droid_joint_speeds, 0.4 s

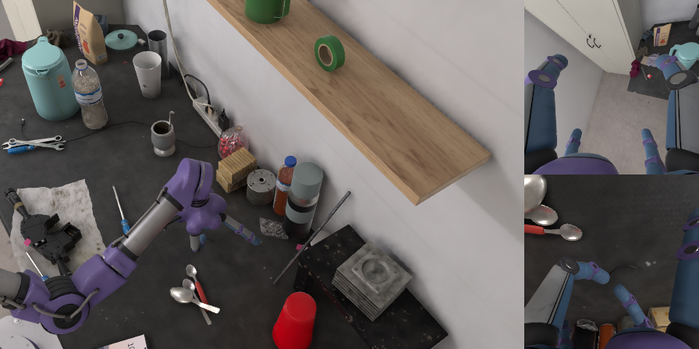R joints 25 30 85 76 -133 20, 614 -486 37, 9 -3 -100, 90 44 7, 18, tips 0 -19 162, 146 0 157, 0 19 163, -146 0 157. L joints 52 131 109 -105 116 -84, 319 555 712, 59 34 -73, 58 -81 10, 195, tips 0 110 179, 110 0 179, 0 -110 179, -110 0 179. Camera 69 -1024 1268, 52 35 -78, 63 -77 7

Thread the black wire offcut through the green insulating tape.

[0.13, -0.12, -0.36, -0.13, 0.02, -0.15, 0.91, 0.000, 0.000, 0.000, 0.000, 0.000, 0.000, 0.000, 0.000, 0.000, 0.000, 0.000, 0.000, 0.00, 0.00, 0.00, 0.00, 0.00, 0.00, 0.00, 0.000, 0.000, 0.000, 0.000, 0.000, 0.000, 0.000, 0.000, 0.000, 0.000, 0.000, 0.000]
